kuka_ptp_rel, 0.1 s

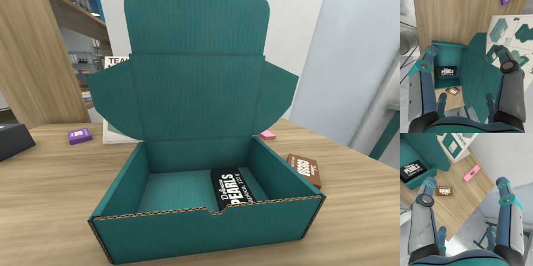R joints 15 87 43 144 -77 93 -40, 316 -337 325, 66 18 -73, 20 -98 -5, 126, tips 0 -73 123, 72 0 123, 0 72 123, -72 0 123. L joints 122 44 -69 121 -73 96 161, 327 69 306, 35 7 -93, 51 82 26, 126, tips 0 70 123, 70 0 123, 0 -70 123, -70 0 123. Torso joints 367. Base. Head -4 24. Camera 169 -6 212, 91 -7 -41, -7 -100 0

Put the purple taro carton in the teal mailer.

R: PTP_REL {A1 -0.02, A2 -0.10, A3 0.15, A4 0.09, A5 0.04, A6 0.11, A7 0.04}
L: PTP_REL {A1 0.78, A2 4.86, A3 -1.65, A4 0.71, A5 0.91, A6 -0.28, A7 -2.41}
L: GRIP(125.6)
